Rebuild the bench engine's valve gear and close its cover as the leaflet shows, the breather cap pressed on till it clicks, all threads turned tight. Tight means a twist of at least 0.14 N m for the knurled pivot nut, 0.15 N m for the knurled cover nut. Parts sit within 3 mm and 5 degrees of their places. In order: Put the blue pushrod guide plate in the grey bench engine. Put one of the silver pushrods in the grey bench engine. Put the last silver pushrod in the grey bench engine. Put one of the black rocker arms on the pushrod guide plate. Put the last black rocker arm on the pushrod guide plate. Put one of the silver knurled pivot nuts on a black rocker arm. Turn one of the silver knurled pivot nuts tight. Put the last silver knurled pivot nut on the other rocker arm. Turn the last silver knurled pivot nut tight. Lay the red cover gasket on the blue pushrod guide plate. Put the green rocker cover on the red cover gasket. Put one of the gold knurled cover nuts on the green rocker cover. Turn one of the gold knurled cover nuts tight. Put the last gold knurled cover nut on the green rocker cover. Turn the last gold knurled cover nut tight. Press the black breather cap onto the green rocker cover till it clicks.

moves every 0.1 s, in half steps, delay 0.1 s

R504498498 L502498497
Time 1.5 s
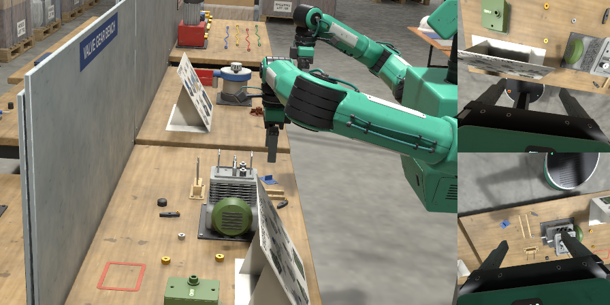C520 R566635771500600499498499400110e640619811 L534654660500600499501501600110e547593568

R501498498 L503498495
R498500499e491510499 L502498489
R497500498500502500500e493502500 L501498487
R497498498e491500499 L503498488e501498498
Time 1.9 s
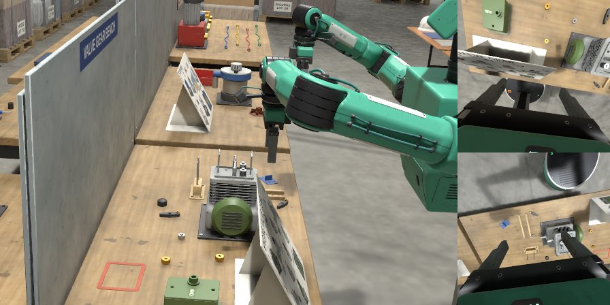C520 R565635771501600499498499400110e639620811 L534654659500600499501501600110e547592568

R495498497e488504500 L503500488e505506491
R494496499502502501500e487506499 L503498488
R492494498e487504499 L503496488
R492496498e488500500 L501498487
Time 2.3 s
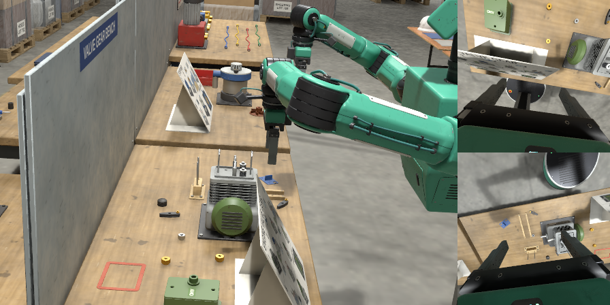C520 R564635771500600500496500400110e638620811 L534654657500600499501501600110e547592565

R492498498500502500500e489500498 L501500482e501502498
R473496498500506500500e471500497 L501498450e511508458
R450496499502510501500e447500495 L501498408e524512412
R445494495502510501500 L498498381e536512391
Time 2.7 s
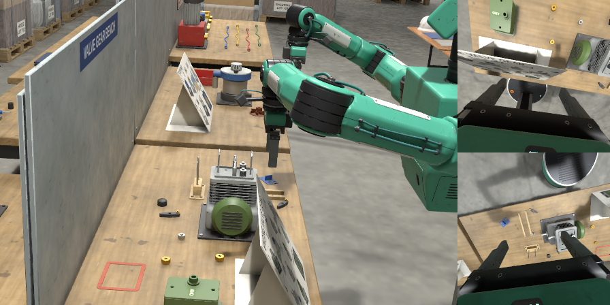C520 R559635772500600499493499400110e635620811 L534654649500600499501501600110e549593560

R459496495502506501500 L497498371e544512389
R482498499 L500498370500500500500e553516390
R497498501499502502500 L502498374e561518392
L502498374e566522399
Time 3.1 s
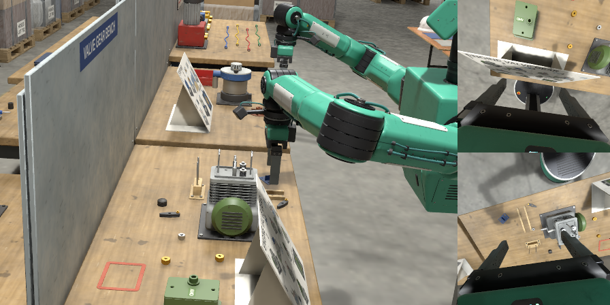C520 R551635771500600500489500401110e626620809 L534654620500600500501500600110e559595535

L499498372e572524405
L497500371e577524413
L497500371e580520422
L500500370
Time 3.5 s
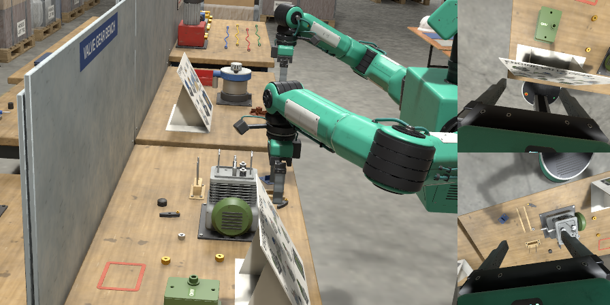C520 R551635771500600499488499401110e626620810 L533654592500600500501500600110e576600513

L500498373499500502500
L500498377
L498498385
L497498410e550512474
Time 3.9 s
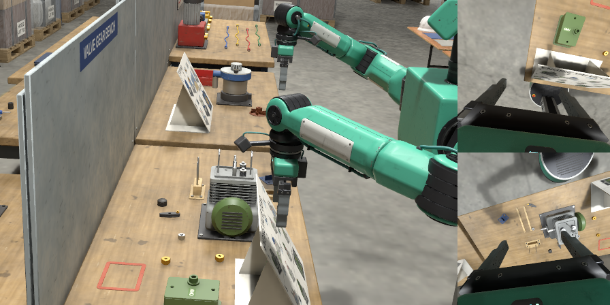C520 R551635771500600499488499401110e626620810 L533654565500600500501500600110e595607498

L498498441
L499498469
hold
L503498499
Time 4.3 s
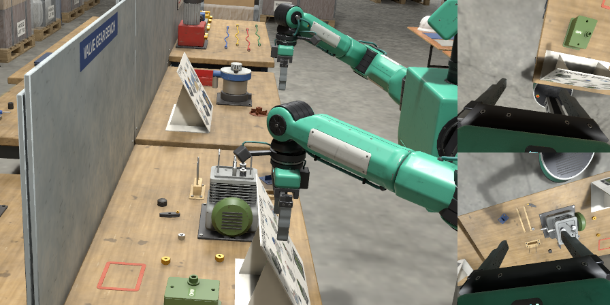C520 R551635771500600500488500401110e626620810 L533654553500600500501500600110e604609494

hold
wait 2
R504498498
R505496499 L503498499
hold
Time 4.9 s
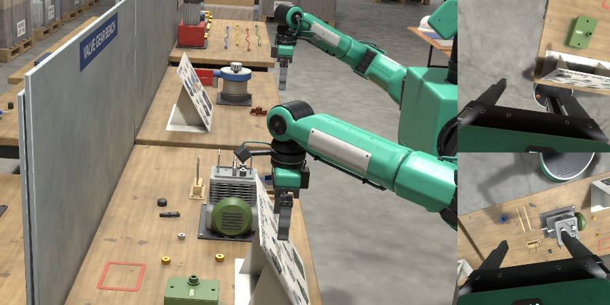C520 R551635771500600500488500401110e626620809 L533654554500600500501500600110e604609494

hold
L503498499
hold
R503496499 L503496499
R503486499e498486499 L503486499e497486501
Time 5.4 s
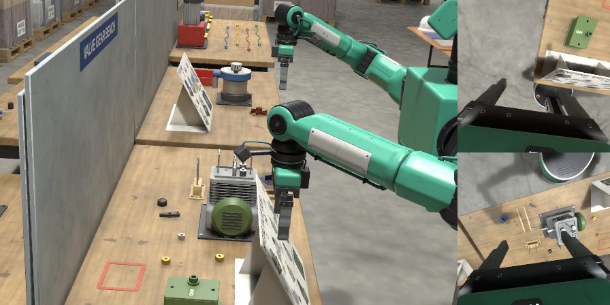C520 R552634771500600500488500401110e626620810 L533654553500600500501500600110e604609494

R503472499e498470499 L503472499e497472501
R503458499e497458501 L503458499e497458501
R503448499e494454499 L503450499e496454502
R503446499e491456499 L502448501e496456502
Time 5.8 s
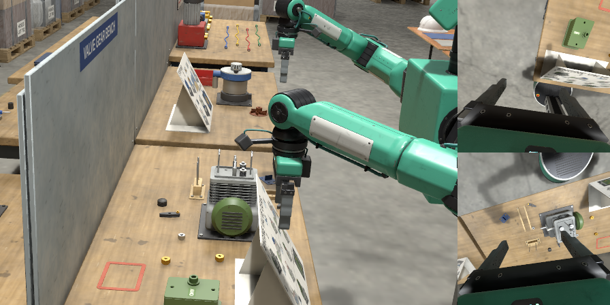C520 R552627771500600500488500401110e627614810 L533647553500600500501500600110e604604494

R503456499e492464498 L502454501e494462503
R501462498e494464499 L503458499e497462501
R501460498e496460500 L503460499e497460501
R503456499e496458500 L503458499e497458501
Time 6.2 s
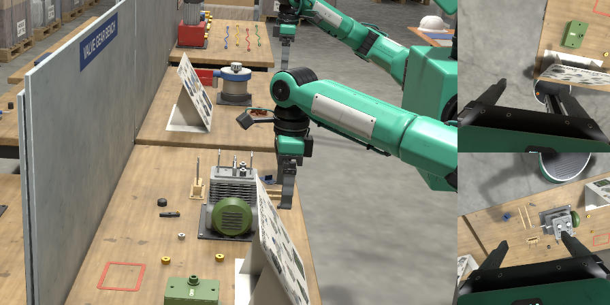C520 R551618771500600500488500401110e626605809 L533637554500600500501500600110e604595494

R503456499e498456499 L503458499e497456501
R503462499e500456500 L503462499e497456501
R503472499e502462501 L503472499e497462501
R503486499 L503486499
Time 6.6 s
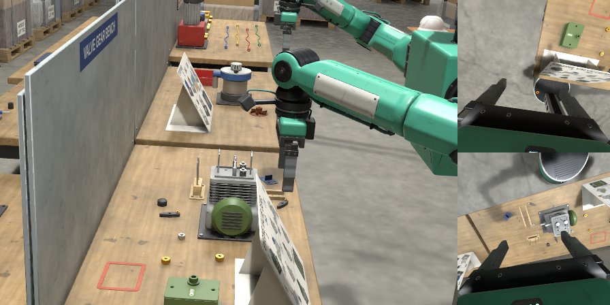C520 R552609771500600500488500401110e626595809 L533628554500600500501500600110e604585494

hold
R503498499
hold
hold
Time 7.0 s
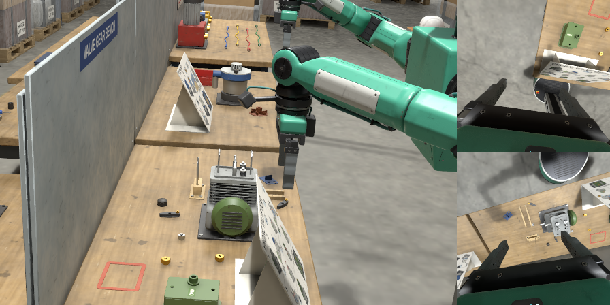C520 R551608771500600500488500401110e627593810 L533628554500600500501500600110e604583494

L503498499
B503495494
B508484482
R499502506500500500500 B513472470
B518462459
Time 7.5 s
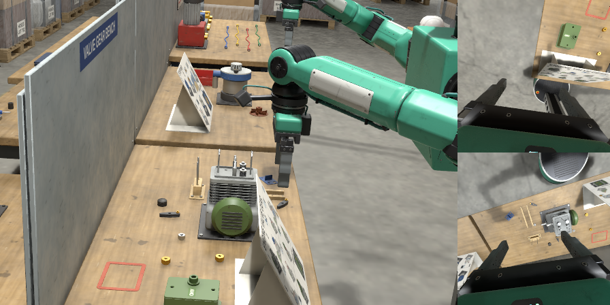C520 R554607775500600500486500401110e629593813 L530628558500600501504499600110e598583498

B522454449
B524448443
B525445440
B525445440
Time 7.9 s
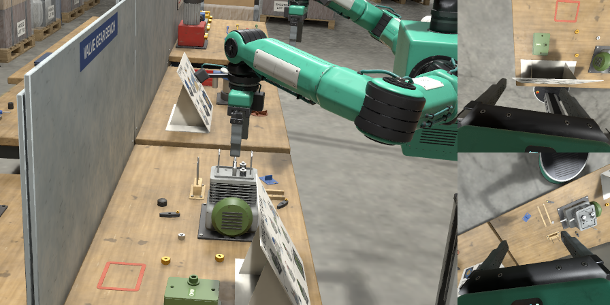C520 R565609812500600500471500404110e646593836 L509628601500600500519500598110e568583529

B524448443
B521454449
R503496495 B518462457
B514473469
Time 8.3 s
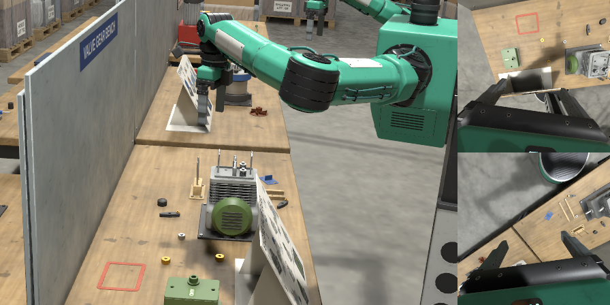C520 R586609849500600500455500411110e670593859 L494628651500600500535500594110e540583570

B508484482
hold
hold
hold
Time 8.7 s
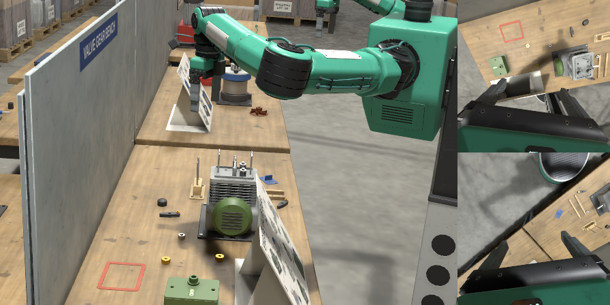C520 R595608862500600499450499414110e679593866 L491628669500600499541501591110e532583585

hold
hold
hold
hold
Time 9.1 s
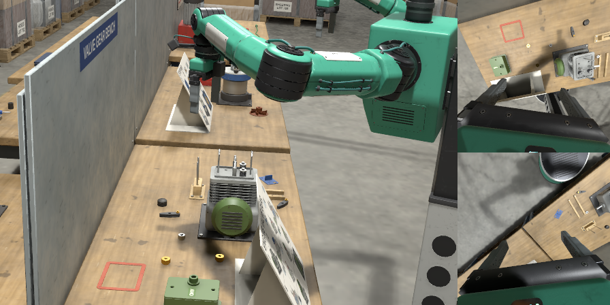C520 R595608860500600500450500414110e679593866 L491628668500600500541500591110e532583585

hold
hold
hold
R494520494500512500496
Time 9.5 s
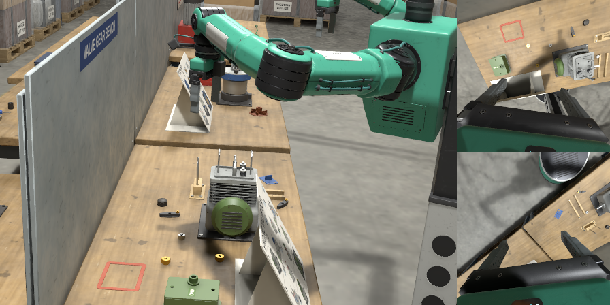C520 R595608860500600500450500414110e679593866 L491628668500600500541500591110e532583585

R486546487500524500488
R477576480500540500500
R468600472500554500491
R464616467501562503500
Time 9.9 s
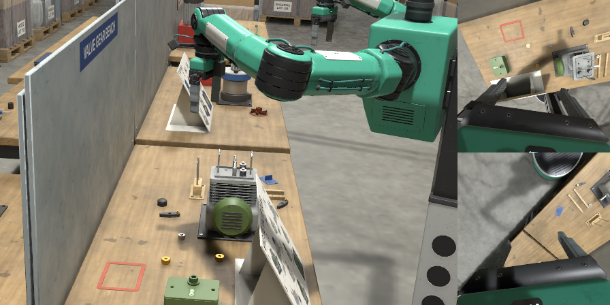C520 R591618858500600500435500424098e678595866 L491628668500600500541500591110e532583585

R461620468501564503492
R461620468501564503500
R462620466499564502491
R460622465499566502500e455532506
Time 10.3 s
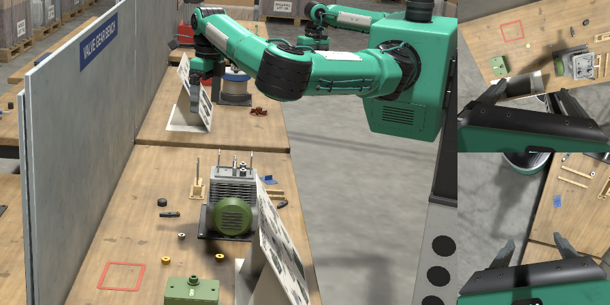C520 R583645851500600500407500464081e674600867 L491628668500600500541500591110e532583585

R459622467501566503491e447538504
R461620468502566501500e443544502
R462622466502566501491
R461622468501564503500
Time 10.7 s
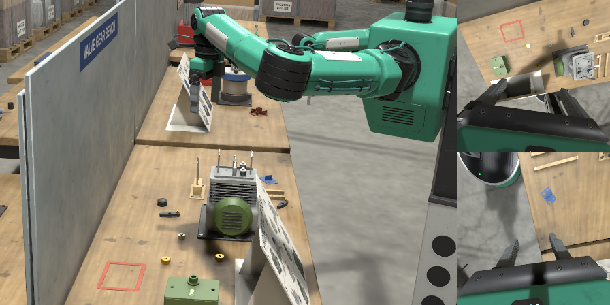C520 R574672844501600500401501514063e663608868 L491628668500600500541500591110e532583585

R461622468501564503491
R461620468501566503500
R459620467501566503492
R461616468501562503500
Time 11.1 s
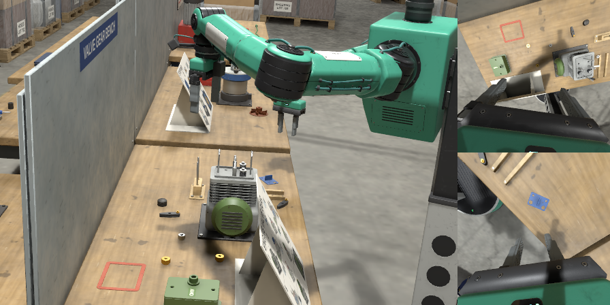C520 R565699837501600500420501560045e650622865 L491628668500600500541500591110e532583585

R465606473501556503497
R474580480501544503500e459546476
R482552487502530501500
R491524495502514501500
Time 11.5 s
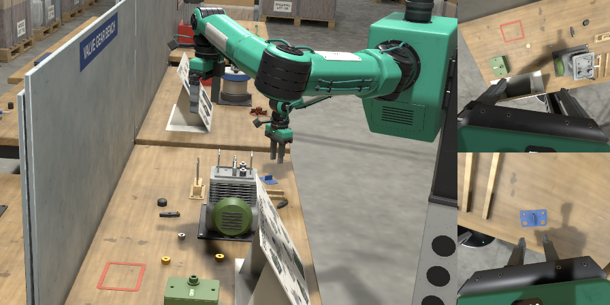C520 R557723830500600499452501588034e640635859 L491628668500600500541500591110e532583585

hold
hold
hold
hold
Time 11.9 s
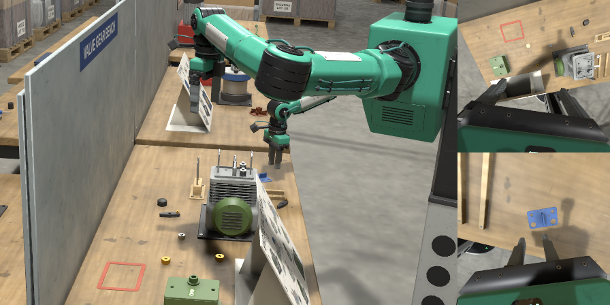C520 R556726830500600500458500591034e638637858 L491628668500600500541500591110e532583585

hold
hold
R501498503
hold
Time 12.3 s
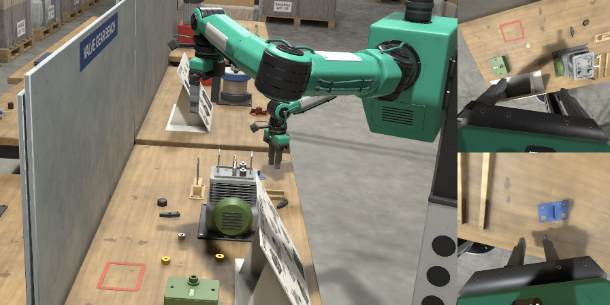C520 R556726830500600500457500590034e638637858 L491628668500600500541500591110e532583585

hold
hold
R490498508500502500500
R477498519500504500500
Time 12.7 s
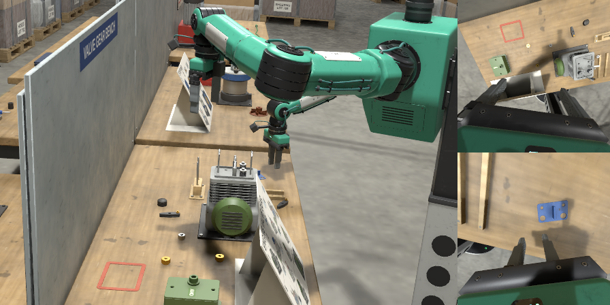C520 R556726830500600500458500591034e638637858 L491628668500600500541500591110e532583585

R463496532500504500500
R456496539500504500500
R464496534502504501500
R475496523
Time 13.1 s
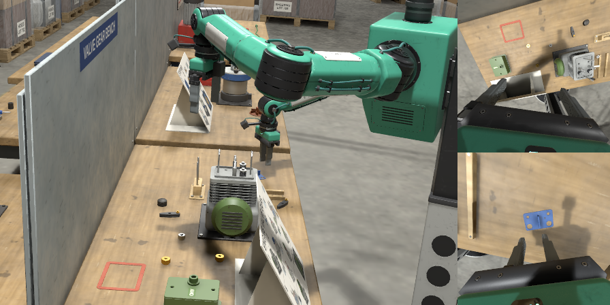C520 R547726838500600500461500592034e633638857 L491628668500600500541500591110e532583585

R490496513500502500500
hold
hold
hold
R501500498
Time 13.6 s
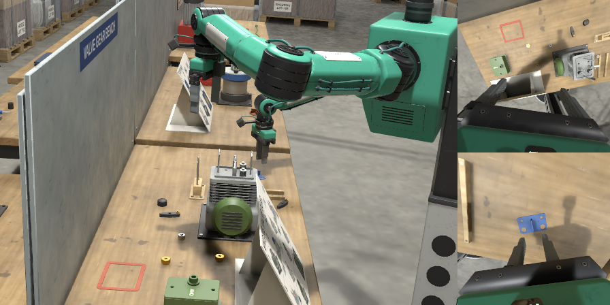C520 R544725840500600500462500592034e630638856 L491628668500600500541500591110e532583585

hold
hold
R504500498
hold
hold
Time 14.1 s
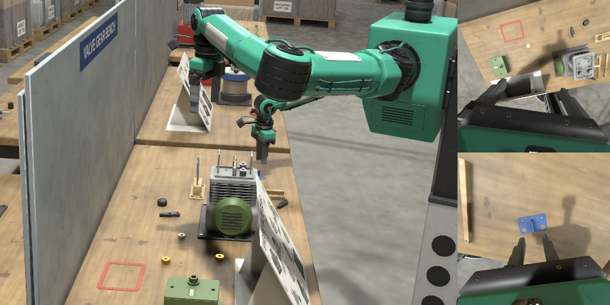C520 R544726840500600500462500592034e630638856 L491628668500600500541500591110e532583585

hold
R487514495
R476528490
R477538491
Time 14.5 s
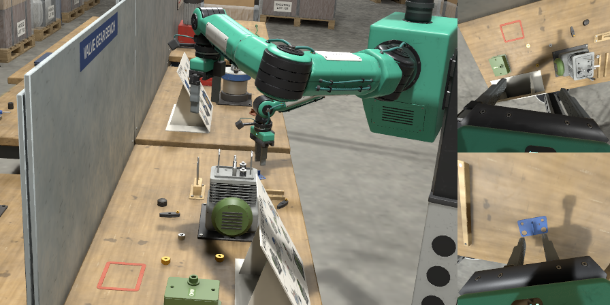C520 R542728839500600500462500592034e629639855 L491628668500600500541500591110e532583585

R487540495
R495538497
R500530500
R503518499
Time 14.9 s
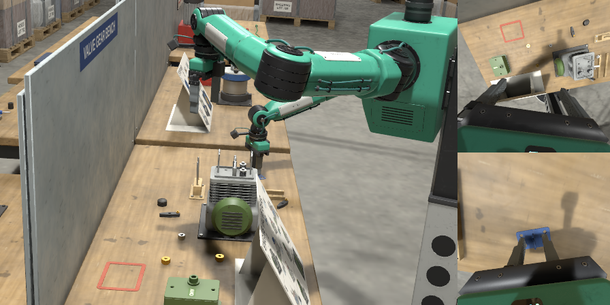C520 R539737838501600500462501592034e624643851 L491628668500600500541500591110e532583585

hold
hold
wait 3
R502496501
hold
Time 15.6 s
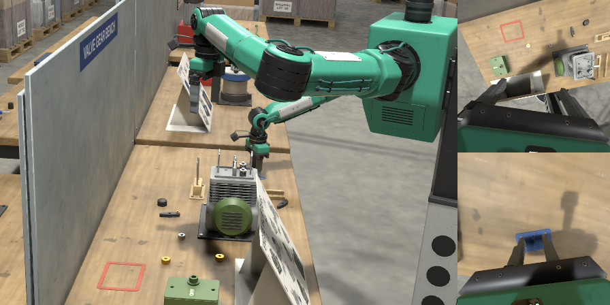C520 R540738838500600500462500592034e623645850 L491628668500600500541500591110e532583585

hold
hold
R502498501500498500466
hold
hold
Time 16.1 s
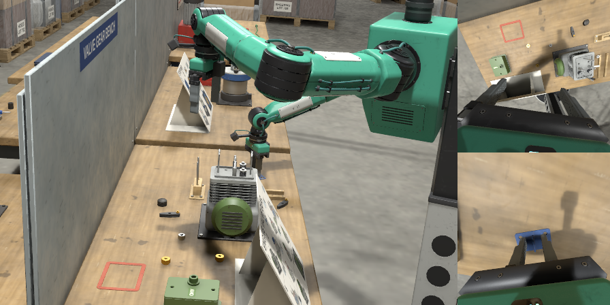C520 R539738838501600500461500592019e623644850 L491628668500600500541500591110e532583585

R503498499
hold
hold
R501488498
R500468496501502503500
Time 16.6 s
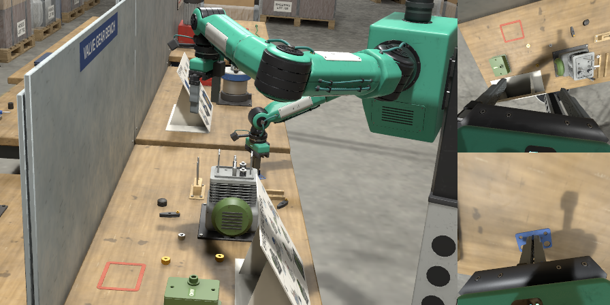C520 R540738838501600500461500592003e623644850 L491628668500600500541500591110e532583585

R495448474501504503500
R486436441500508500500
R476430414500510500500
R473428403500512500500
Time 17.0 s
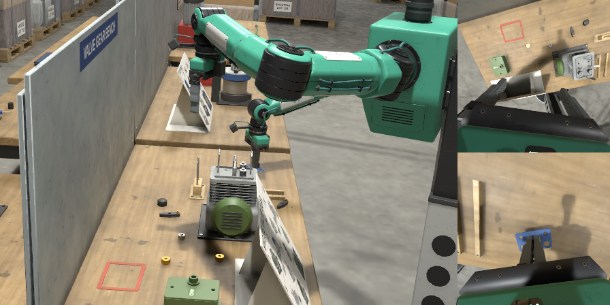C520 R537726829499600500465500594003e624641852 L491628668500600500541500591110e532583585

R473424399500512500500
R472424400498512499500
R472426400497512501500
R473426399499512502500
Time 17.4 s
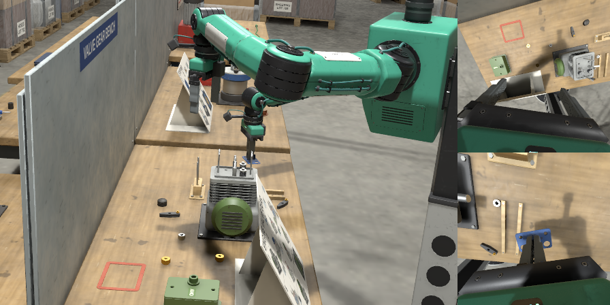C520 R531710807500600500474500597003e615640849 L491628668500600500541500591110e532583585

R473424399500512500500
R472424400500512500500
R474424402500512500500
R475424400500512500500
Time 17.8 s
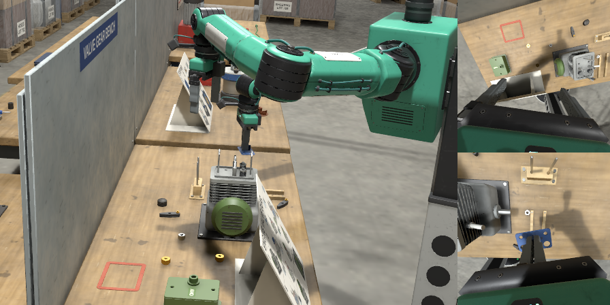C520 R525694785500600500483500599003e602639842 L491628668500600500541500591110e532583585

R475424400499512502500
R475424400499512502500
R474424402500512500500
R474426402500512500500e426454436
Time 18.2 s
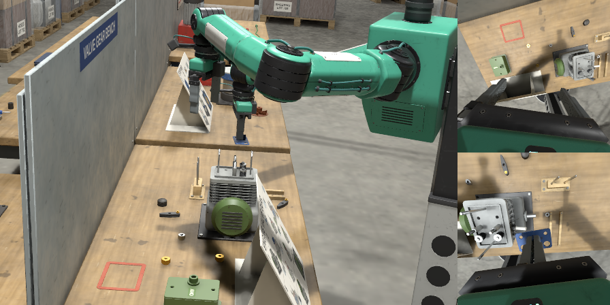C520 R519677762499600500492500600003e586635830 L491628668500600500541500591110e532583585

R475450400499510502500e431448436
R473486399499510502500e444476426
R478512415497510501500e461500428
R486518441499506502500
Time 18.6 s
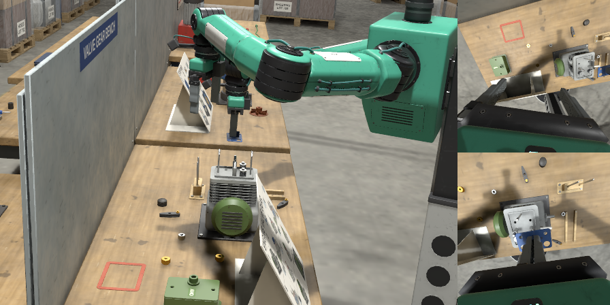C520 R513670740500600500500500600003e571627814 L491628668500600500541500591110e532583585

R495514469499502502500
R502506489
hold
hold
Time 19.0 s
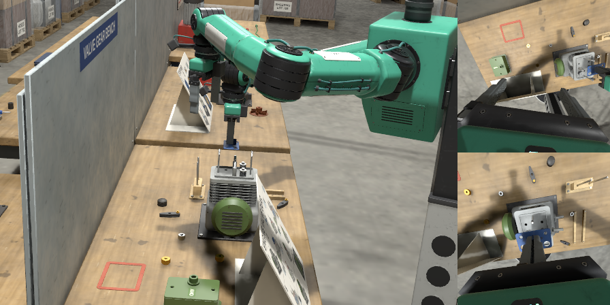C520 R511672734499600500502500600003e568628807 L491628668500600500541500591110e532582585

R502496501
hold
R502500501
R505518503498502499500
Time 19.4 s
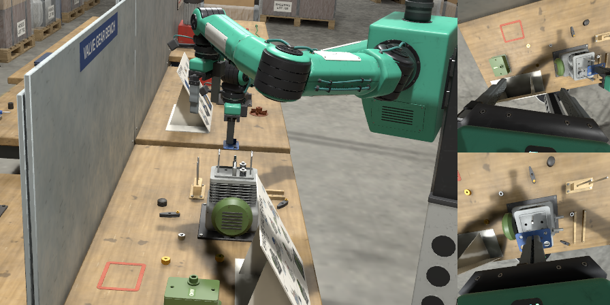C520 R511672734499600500502500600003e568628807 L491628668500600500541500591110e532582585

R507538504
R507550504498502499500
R505554503
R503548502498500499500
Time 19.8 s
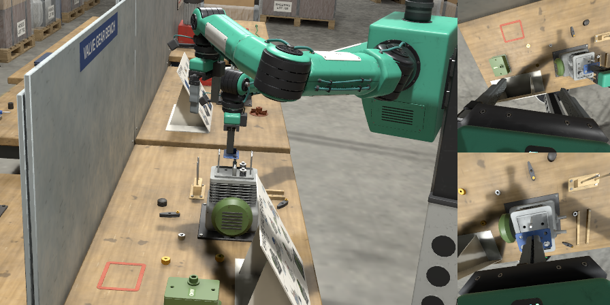C520 R512682734501600499504501600003e570632807 L491628668500600500541500591110e532582585

R504540500
R503536499
R503534499
R503528502
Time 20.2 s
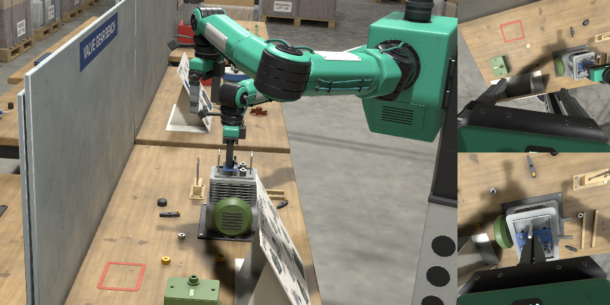C520 R512691734501600498504502600003e572636806 L491628668500600500541500591110e532582585

R503520502
R503510499
R503502499
hold
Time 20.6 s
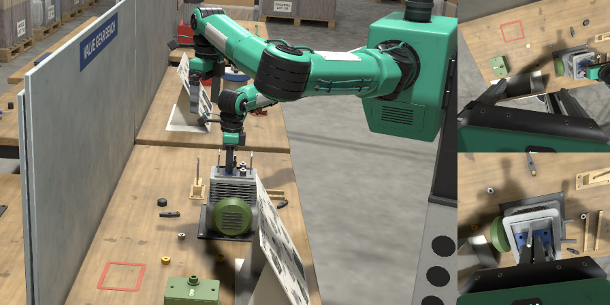C520 R512695734501600498504502600003e572639805 L491628668500600500541500591110e532582585

hold
R503498502500500500510
R503498502500500500509
hold
hold
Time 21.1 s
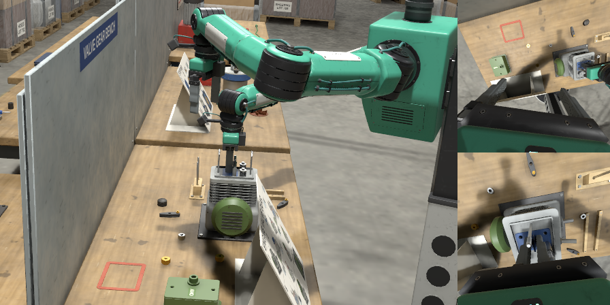C520 R512695734501600498504502600012e572639806 L491628668500600500541500591110e532582585

R503486499
R503466499
R503442499
R502422501
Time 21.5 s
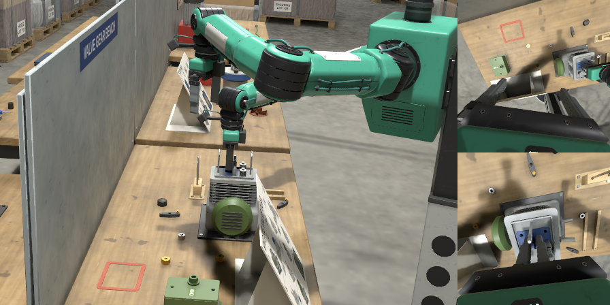C520 R512692734501600498504502600012e572637806 L491628668500600500541500591110e532582585

R501414505500502500500
R497416512500504500500
R487436539500516500505e497476517
R470466580500534500500e511492529
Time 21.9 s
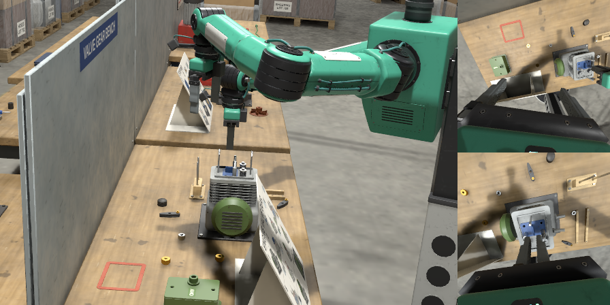C520 R511674735501600498505502600012e569629808 L491628668500600500541500591110e532582585

R461508602500546500504e521506535
R464550602500550500500e524518530
R466576594500552500504
R467586587500552500500
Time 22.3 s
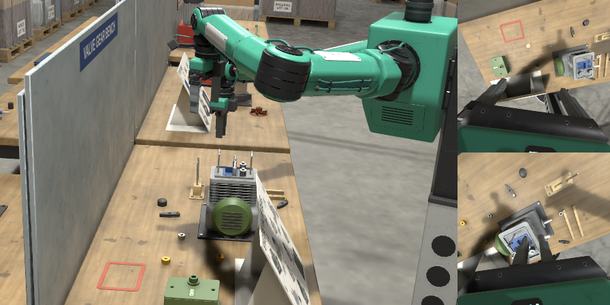C520 R503676754501600498536502593021e573630816 L491628668500600500541500591110e532583585

R468586586502550501503
R470584582502548501500
R476570569501540503500
R484550546501528503500
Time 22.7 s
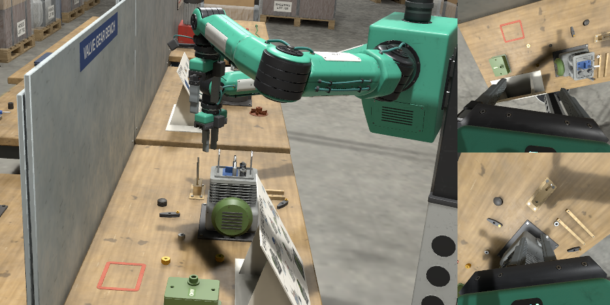C520 R495695773501600498569501572028e577637817 L491628668500600500541500591110e532583585

R491526527502516501500
R498510511
R502500501499500502503
R503498499499500502500
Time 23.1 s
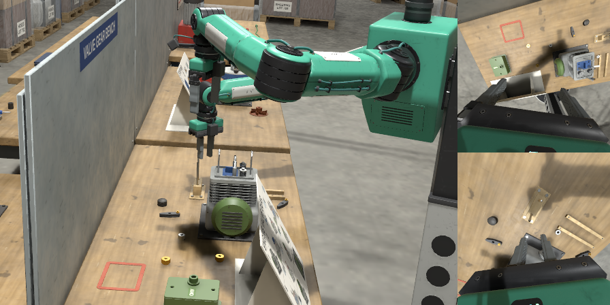C520 R492702780501600498579500562028e578639816 L491628668500600500541500591110e532583585

hold
R503498502
hold
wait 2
R494504510
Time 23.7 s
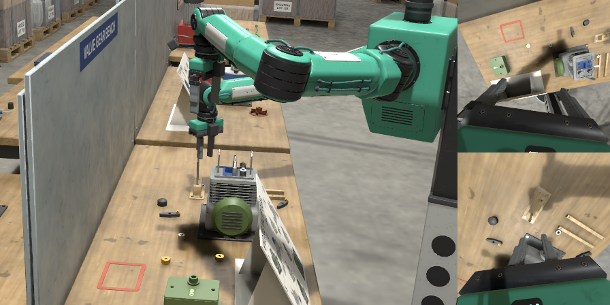C520 R492702780500600498579501562031e578639817 L491628668500600500541500591110e532583585

R482510522
R478518526
R478524526
R487528518
